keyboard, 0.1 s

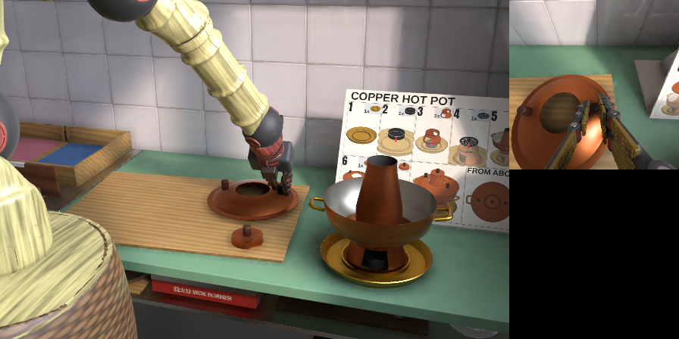R 47 577 1272, 15 75 65, 97 0 -23, 17. Camera 1419, -1 39 92, 100 3 0

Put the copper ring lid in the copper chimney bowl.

> r9 x10
